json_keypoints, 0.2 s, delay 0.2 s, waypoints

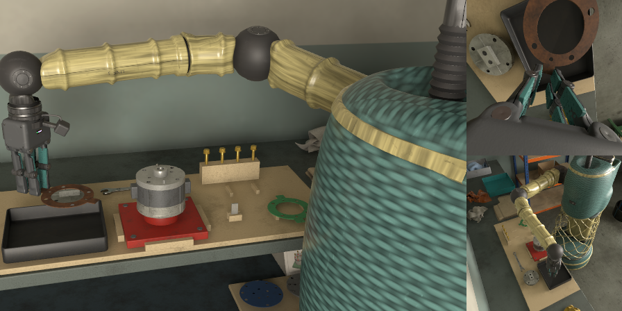R 794 209 124, 0 0 -100, -46 89 0, 19. Base. Camera -247 658 642, 66 -65 -38, -69 -72 3
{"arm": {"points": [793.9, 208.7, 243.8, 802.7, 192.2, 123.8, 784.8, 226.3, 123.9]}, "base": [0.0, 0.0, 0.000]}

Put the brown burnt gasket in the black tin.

{"arm": {"points": [795.9, 216.2, 197.5, 801.0, 208.7, 77.5, 791.7, 226.4, 77.6]}, "base": [0.3, 0.1, 0.000]}
